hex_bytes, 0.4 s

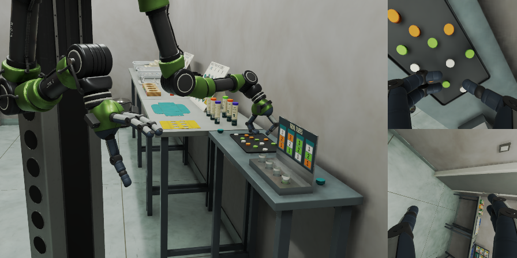R -106 254 732, 65 54 -54, 42 -84 -34, 126, tips 0 -75 146, 12 74 147, -12 74 147. L 300 431 1557, 6 100 -4, 85 -7 -52, 32, tips 0 25 129, 12 -25 131, -12 -24 131. Base. Camera 484, 1 26 97, 100 -3 0

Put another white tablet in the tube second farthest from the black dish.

7FF8007FF8008008000008008008008008008008008008008617D389F7FF7FB80BBDD800800800800800800800800800800800800
